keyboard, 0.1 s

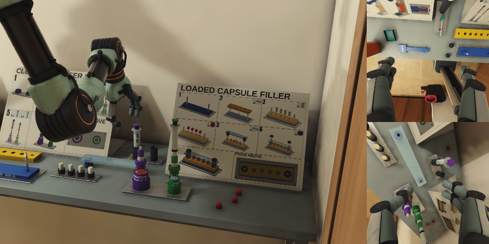R -162 419 1189, 16 94 32, 52 -35 78, 57, tips 0 -38 145, 12 36 146, -12 36 146. L -862 288 1282, 0 100 0, 97 0 -22, 126, tips 0 75 145, 12 -74 147, -12 -74 147. Base. Camera 604, 1 34 94, 100 -2 0

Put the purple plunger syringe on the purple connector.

R> d2 f1 w14 k2 q6 l1
